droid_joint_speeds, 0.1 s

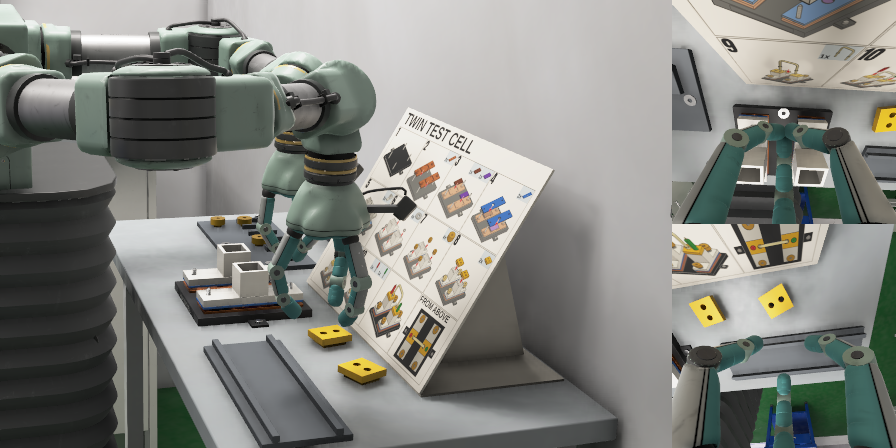R joints 110 70 -111 116 -117 103 -40, 411 -379 100, 0 1 -100, -61 -79 -1, 55, tips 0 -35 146, 31 17 147, -31 18 147. L joints 90 1 -92 87 -124 107 -5, 462 -81 71, 0 0 -100, 56 -83 0, 0, tips 0 9 144, 6 -3 143, -7 -4 142. Torso joints 342. Base. Camera 10 -1537 535, 32 91 -27, 95 -32 4

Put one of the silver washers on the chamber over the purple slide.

[0.00, 0.00, 0.00, 0.00, 0.00, 0.00, 0.00, 0.61, 0.000, 0.000, 0.000, 0.000, 0.000, 0.000, 0.000, 0.000, 0.000, 0.00, 0.00, 0.00, 0.00, 0.00, 0.00, 0.00, 0.98, 0.000, 0.000, 0.000, -0.017, 0.002, -0.004, 0.000, 0.000, 0.000, 0.000, 0.000, 0.000, 0.00]
